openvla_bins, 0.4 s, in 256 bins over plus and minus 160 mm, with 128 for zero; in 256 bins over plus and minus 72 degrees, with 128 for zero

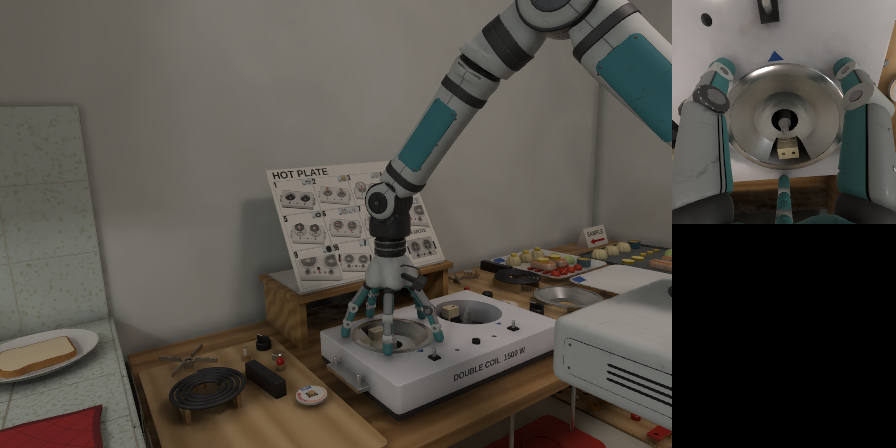R 111 203 880, 5 98 18, -86 -5 50, 158, tips 0 -92 146, 87 -28 145, 54 75 145, -54 74 145, -88 -28 145. Base. Camera 446, -5 -98 -18

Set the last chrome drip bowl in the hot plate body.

133 116 129 128 130 128 255 128 126 127 131 127 127 130 130 127 126 130 127 126 127 127 128 128 128
